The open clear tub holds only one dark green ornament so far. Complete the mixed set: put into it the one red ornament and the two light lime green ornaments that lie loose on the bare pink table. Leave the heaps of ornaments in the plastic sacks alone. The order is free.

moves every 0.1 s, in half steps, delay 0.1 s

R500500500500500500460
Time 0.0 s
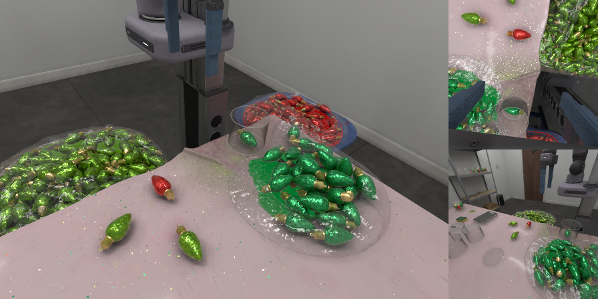C539 R486556388500600500438500578128e462462456

R497512494500494500460
R492530485502484502460
R487550473507466505472
R484568462511448507500
R481576460513438507500
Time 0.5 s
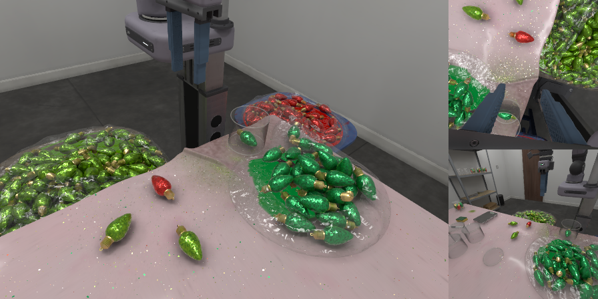C539 R484564384497600503424496565061e463464450

R480574462513436505500
R480570464512436503500
R482566466514434502500
R484566468516434502500
R484566466518434500500
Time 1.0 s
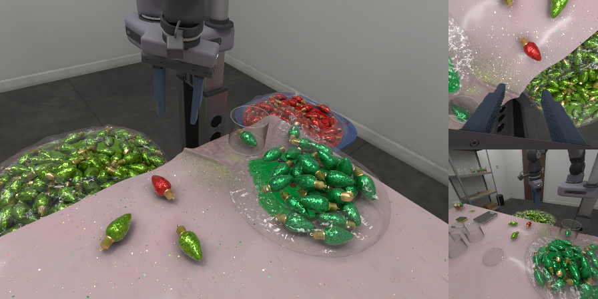C539 R479583373489598513401487508061e468478431

R482566466518436498500
R480568464520436498500
R480572462520438498500
R482574462520442496500
R484564468516454496500
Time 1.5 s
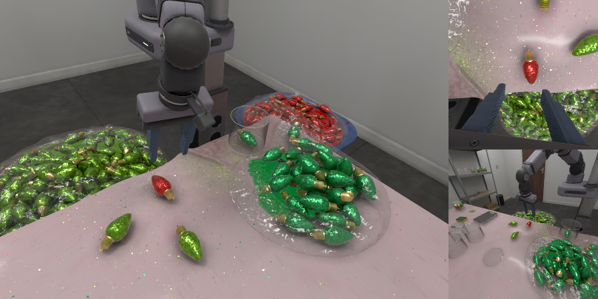C539 R473604362479595524417496444061e471505412

R489546475510470497500
R494524485504486498500
R497508494
R500502498
hold
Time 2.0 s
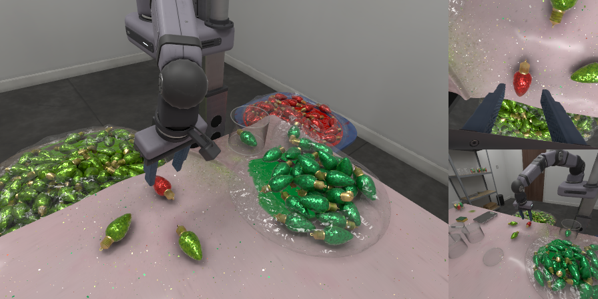C539 R471611359477594525426500433061e471514409

R500500500500498500500
R498510502
R495526507500502500497
R489550511
R486570516500500500497
R488564515
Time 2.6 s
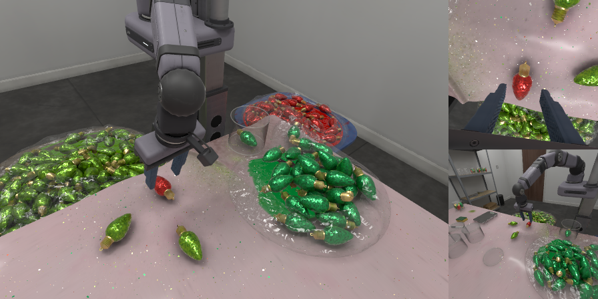C539 R470617360477594526426500433058e471516408

R491542511500500500497
R494522505
R496514502500500500497
hold
R500502500498500500497
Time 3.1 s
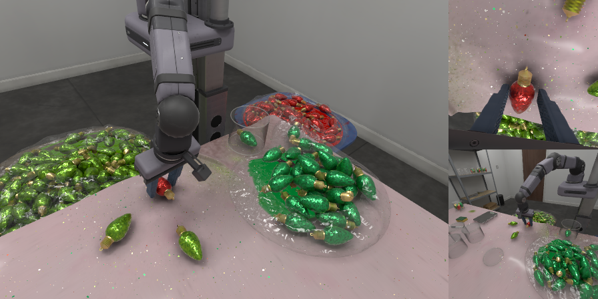C539 R468628363477594526426500433049e471521407

hold
R500500502500500500497
hold
R500500500500500500497
hold
hold
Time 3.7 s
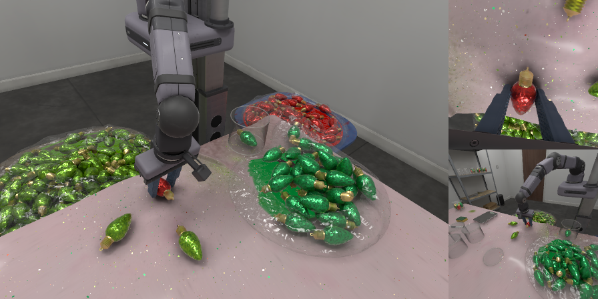C539 R468628363477594525426500433041e471520407

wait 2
R507476507
R516452514
R525428523496500498500
R532414531494500499500
R541414540494500499500
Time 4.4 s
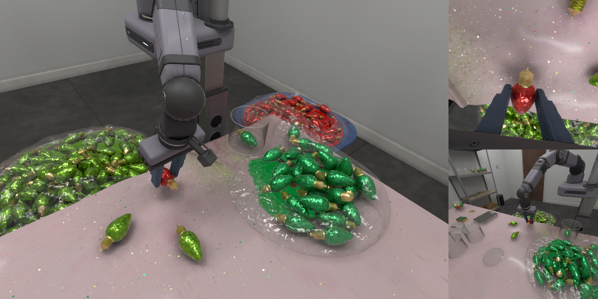C539 R472616367477595523426499433041e473504413

R550422547494498499500
R559434556492498499500
R563448561492500499500
R568464567492500499500
R572478570492498499500
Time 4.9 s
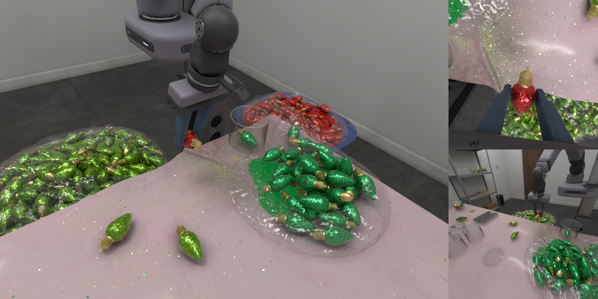C539 R485599379478596515427494432041e477486425

R575490572492498497500
R577496572492500497500
R575500572492500497500
R574502570492498497500
R570502567494498499500
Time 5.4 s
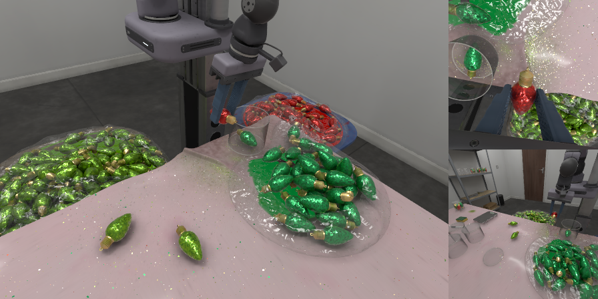C539 R506596399479598506427489432041e485477440

R561502559496500498500
R547502545498500498500
R530500531
R514500515500500498500
R504500504
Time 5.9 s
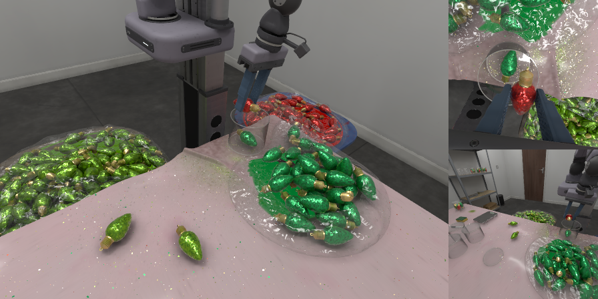C539 R521597413480598501428486432041e492476449

hold
hold
R502520500
R504544500
R504566500
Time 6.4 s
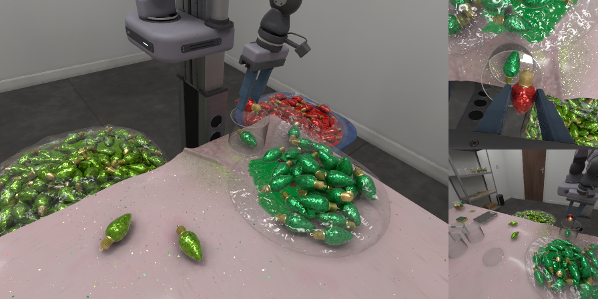C539 R522598414481598501428486432041e492477448

R502574500
R500566502
R498552502
R500532500
R500516498
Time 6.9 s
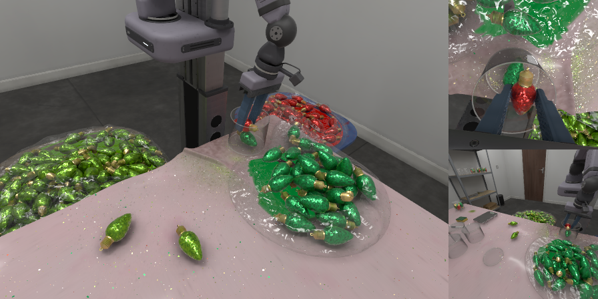C539 R522616414481598501428486432041e500486443

hold
R500502500
hold
hold
R500500500500500500507
R500498500
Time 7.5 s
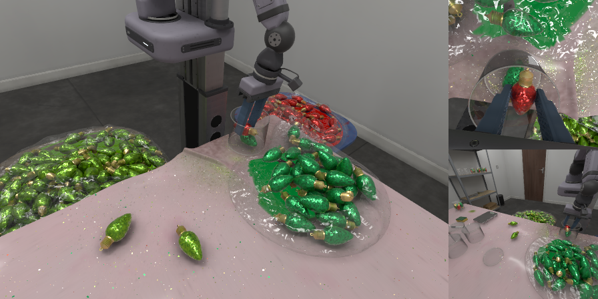C539 R522618414481598501428486432041e500488442

R500484500
R500466500
R500442500
R500424500
R500430500
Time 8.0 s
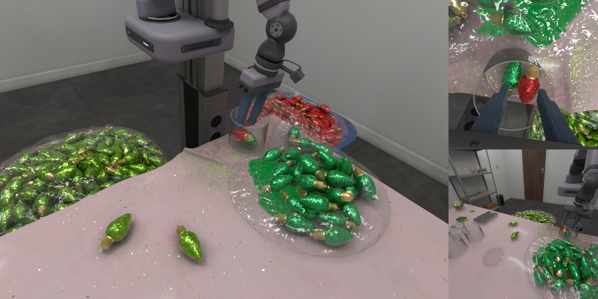C539 R522610413481598501428487432048e497483444

R498452502
R500476500
R500492500
hold
hold
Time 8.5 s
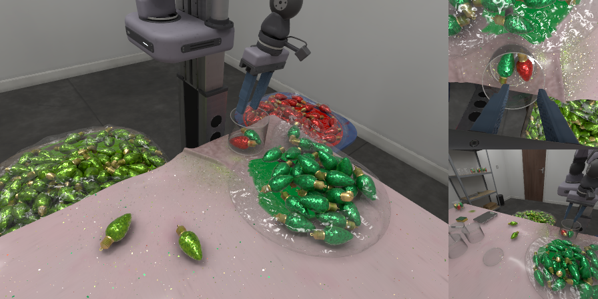C539 R522599414481598501428487432048e493477448

R484500480498506500512
R463498458496512498500
R444498436494518497500
R433498423492524497500
R428498418490530497500
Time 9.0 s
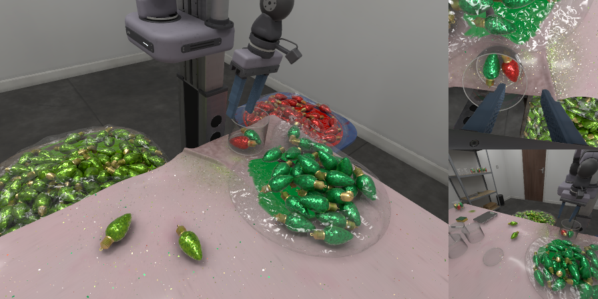C539 R513599403482598499421485441060e487477443

R428500418489532495500
R428502418487534495500
R428506418487536495500
R428510416487538495500
R428514418489540495500
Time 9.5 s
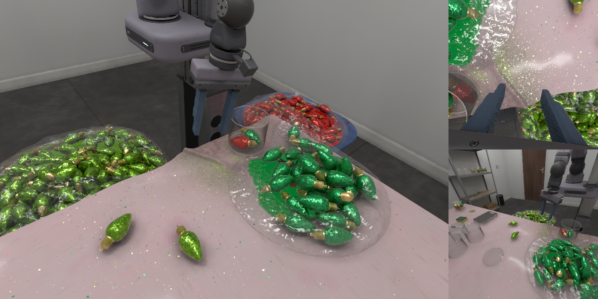C539 R495599383486599495407485468060e478477435

R430516417487538493500
R428516418487538493500
R428516420489538493500
R428516420489536493500
R428516418489534493500
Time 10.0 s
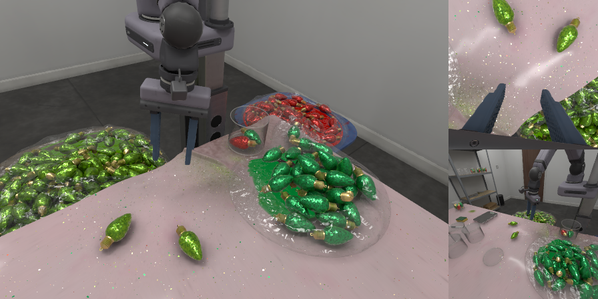C539 R472604358490599490401491509060e466486422

R430516417491532493500
R430516419493530493500
R433514423493526493500
R447510440493518495500
R463508460496510498500
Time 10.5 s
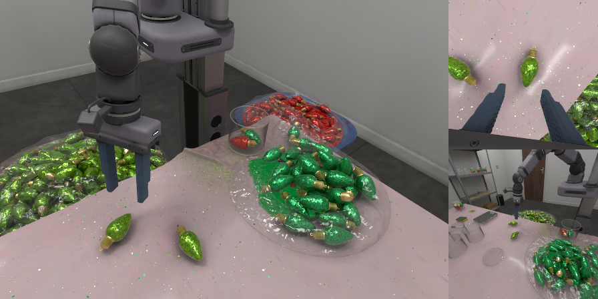C539 R453608337493599486407499537060e456500412

R484504480496506500500
R495500493498502500500
hold
hold
R502520498
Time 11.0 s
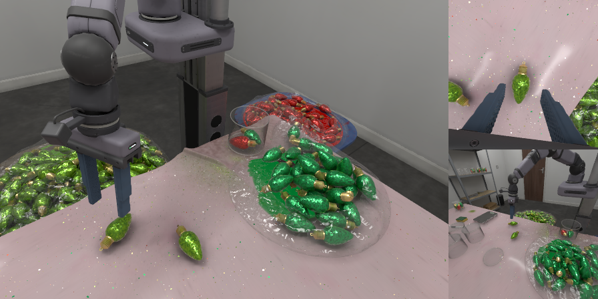C539 R450608333493599484408500540060e455502411

R500542496500500500497
R499568494
R499578490500498500497
R501566492
R500542496498500500497
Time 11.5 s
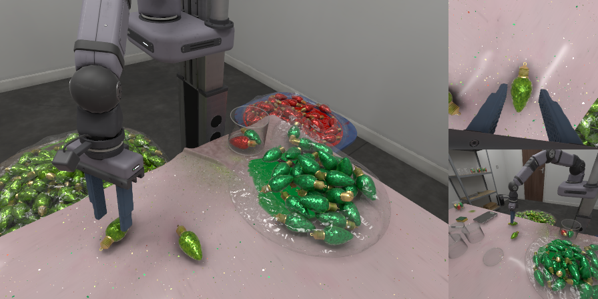C539 R450624331493599485408500539054e455515406

R500524498
R500514500500500500497
hold
R500502500500500500497
hold
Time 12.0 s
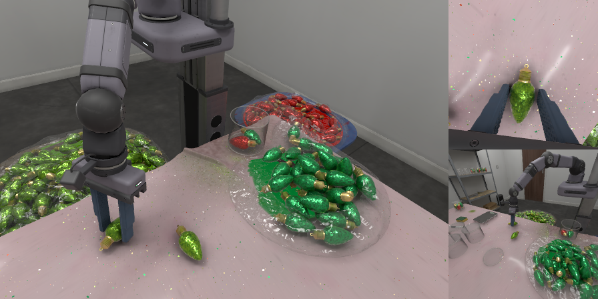C539 R450629331493599484408500539048e455517406

R500500500500500500497
hold
R500500500500500500497
hold
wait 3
R507476507500500500496
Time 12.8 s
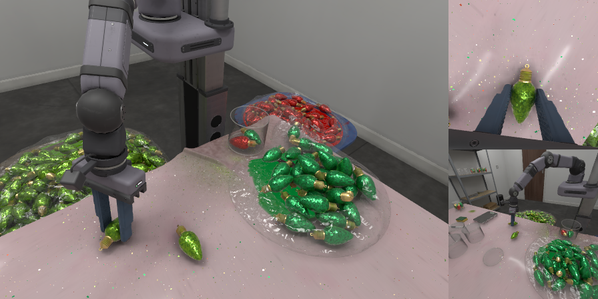C539 R450629331493599484408500539041e455517406

R514450517500500500509
R523426526502502500500
R530414537504506500500
R537412546506508499500
R545420555508508499500
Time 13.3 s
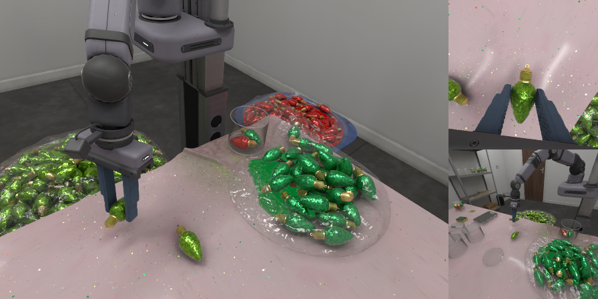C539 R454614336493599485409500541041e457503411

R552434565508508499500
R558448572508510501500
R563464579508510501500
R568478583508510499500
R568490583508510499500
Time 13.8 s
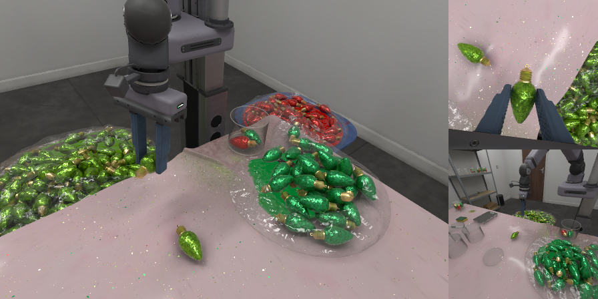C539 R469597354492599491413497549041e464485423

R568496585508512501500
R570500585508512501500
R570500583508510499500
R568502583508510499500
R568502585508510499500
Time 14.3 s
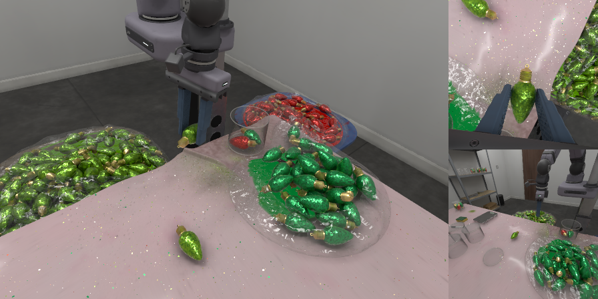C539 R488596377491600498418493557041e473477433

R568500585508510501500
R568500583508510501500
R570502583506510501500
R568500583506508499500
R563500577506508499500
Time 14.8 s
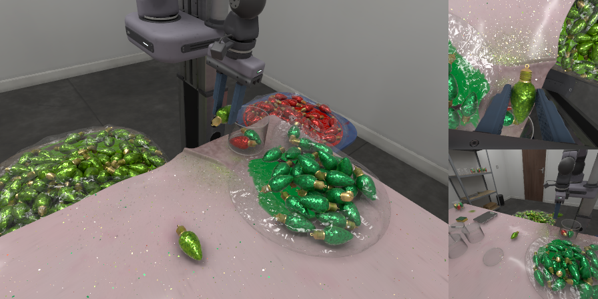C539 R508596400490599505424489565041e482475442

R556500568506506499500
R542502552504504500500
R528500533
R514500517502502500500
hold
